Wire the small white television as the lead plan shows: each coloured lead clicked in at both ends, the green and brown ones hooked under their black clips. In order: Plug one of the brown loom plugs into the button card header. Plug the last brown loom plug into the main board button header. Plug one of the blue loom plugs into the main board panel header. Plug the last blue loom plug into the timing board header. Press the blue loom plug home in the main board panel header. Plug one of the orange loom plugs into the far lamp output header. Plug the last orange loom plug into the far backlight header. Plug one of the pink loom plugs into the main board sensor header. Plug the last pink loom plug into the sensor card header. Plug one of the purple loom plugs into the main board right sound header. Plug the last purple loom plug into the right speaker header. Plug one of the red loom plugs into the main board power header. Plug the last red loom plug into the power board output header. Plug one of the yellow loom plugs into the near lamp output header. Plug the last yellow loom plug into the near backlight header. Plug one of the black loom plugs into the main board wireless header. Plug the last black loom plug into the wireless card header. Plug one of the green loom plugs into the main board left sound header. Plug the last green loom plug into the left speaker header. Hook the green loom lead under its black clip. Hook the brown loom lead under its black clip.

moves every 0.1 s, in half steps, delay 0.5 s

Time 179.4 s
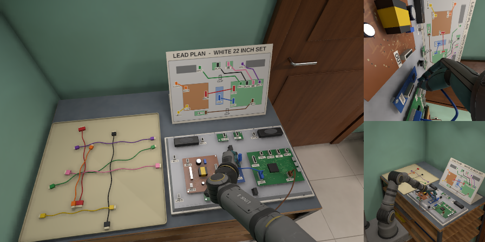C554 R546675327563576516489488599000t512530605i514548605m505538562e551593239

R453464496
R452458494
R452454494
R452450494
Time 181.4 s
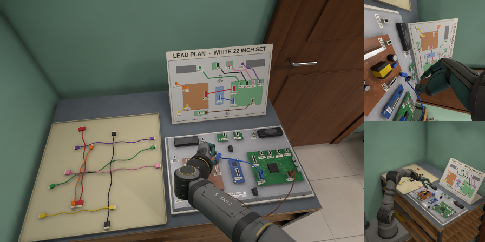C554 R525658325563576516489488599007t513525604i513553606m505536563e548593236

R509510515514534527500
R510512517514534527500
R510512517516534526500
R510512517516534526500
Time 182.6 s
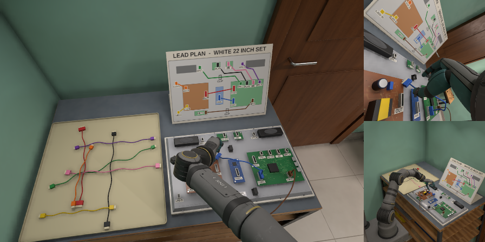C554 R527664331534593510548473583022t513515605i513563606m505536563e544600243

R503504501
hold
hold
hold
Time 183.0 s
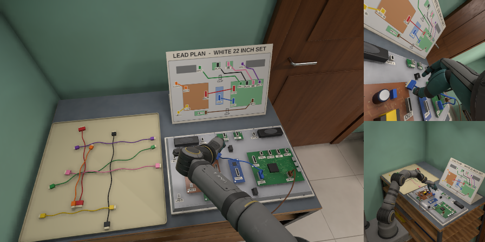C554 R529670334526596511562475574022t513515605i513563606m505536563e543603246

hold
hold
hold
R506510501
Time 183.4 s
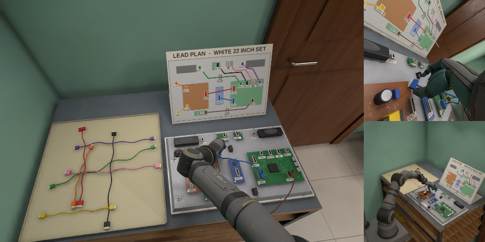C554 R529671334526596511562475574022t513515605i513563606m505536563e543604246

R509520504
R509524504501502502500
R508520505
R505514504
R506510501
hold
R503504501
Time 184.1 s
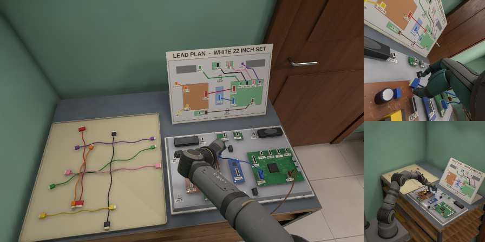C554 R530673334526596511562475574022t513515605i513563606m505536563e543604247

hold
hold
hold
Rt500504500i500497500
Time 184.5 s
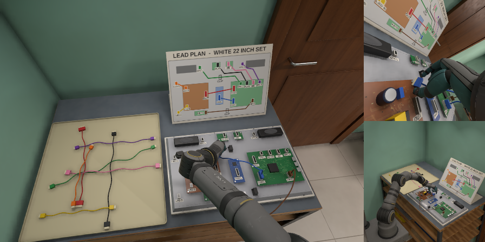C554 R531675335525596511563475573022t513515605i513563606m505536563e543605247

Rt500506500i500494500
Rt500506500
Rt500505500i500494500
Rt500505500i500494500
Rt500502499i500497499
Rt500506498i500493498m500500498
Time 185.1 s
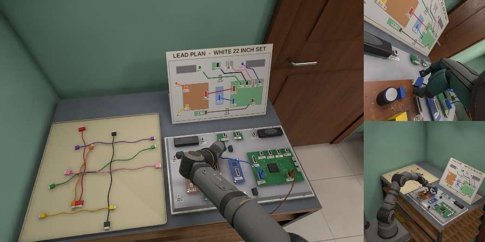C554 R531676335525596512563475573020t513517605i513562606m505536563e543605248

Rt501510497i501489497m500500497
Rt501512497
Ri502489497m500500497
Rm500500497
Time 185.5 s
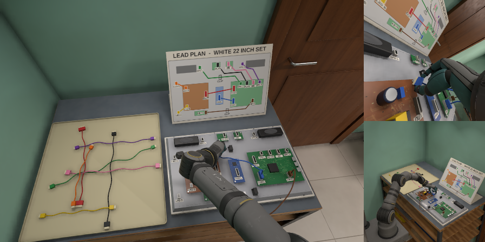C554 R531676335525596512563475573013t513521605i513557606m505536562e543605248

hold
Rm500500497
hold
hold
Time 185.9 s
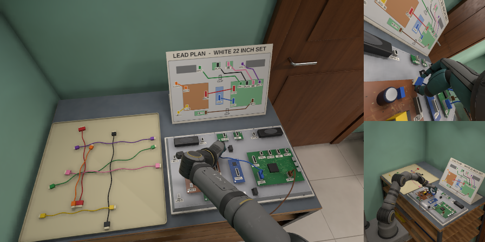C554 R531676335525596512563475573012t513522604i513556605m505536560e543605248

R503490501m500500498
R503478501
R502464499
R502456499m500501499
R502464499
hold
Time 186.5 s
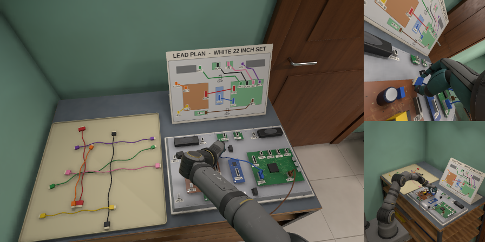C554 R531676335525596512563475573012t513522604i513556605m505537555e543605247

hold
hold
hold
hold
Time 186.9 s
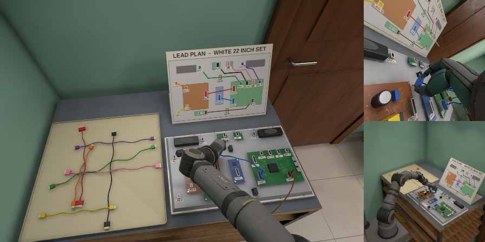C554 R531671335525596512563475573012t513522604i513556605m505537554e543603246

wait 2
R509498495493488493500t501513497i501488497m500500499
R515498486488478484500t501514497
R519496481484468477500
R522496479482466474500i502487496
R522496479482466474500
R522496479482466474500
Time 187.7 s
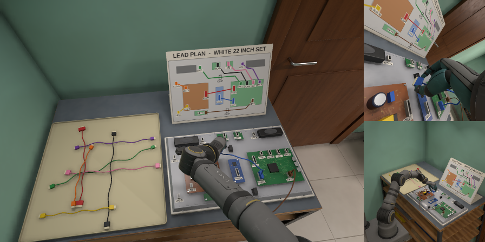C554 R531669335525596511563475573013t513522604i513556605m505538553e544602246

R521498477482464474500
R521498477482466474500
R523498476482466474500
R525498475482466474500
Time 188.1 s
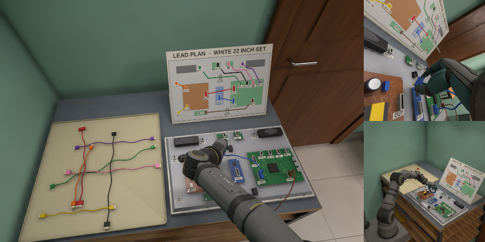C554 R533668332534594508549475584012t513522605i513557606m505537552e546599244

R526498474482466474500
R528498473482466474500
R526498474483466475500
R525502475483466475500
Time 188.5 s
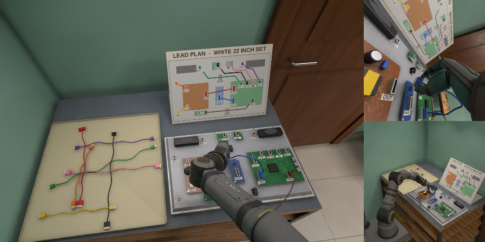C554 R537668328546588507527479594012t513522605i513556605m505537552e548595240

R521512480487474482500
R515522486490484487500
R509530492
R505530497
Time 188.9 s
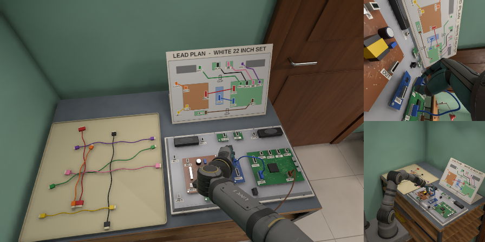C554 R541667324558581508506486599012t513522605i513556605m505537552e551591237

R502522499
hold
hold
hold
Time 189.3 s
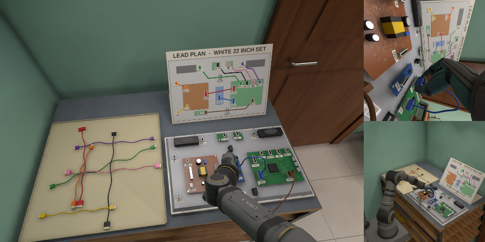C554 R545669320565575512488495599012t513522605i513556605m505537552e553589234

hold
hold
hold
hold
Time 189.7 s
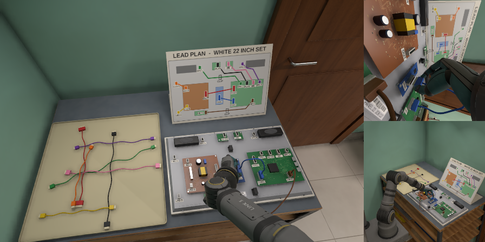C554 R545673320566574511487496599012t513522605i513556605m505537552e553590235

R501502502500502504500
R502504503501504506500
R502506503
R503506501
R503506501501502502500
R502506499
R503506501503502501500
R503506501
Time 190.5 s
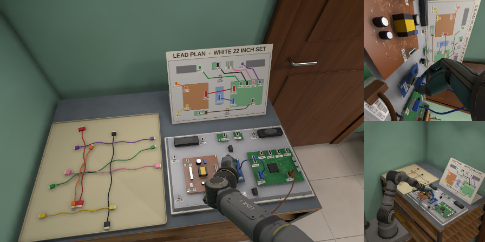C554 R545674320564576511489495599012t513522605i513556605m505537552e552590235

hold
hold
hold
R502504499500502500500t504520493i503481493m500500501
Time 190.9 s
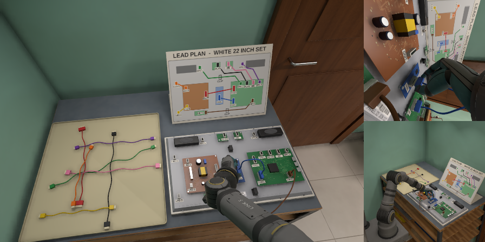C554 R545674320564576511490495599012t512522605i513556605m505537552e552590236

R502506499503502501500t505525491i504476491
R502508499
R502510499506502501500t505525491i499474490
Rt502513494i494491495m500500499
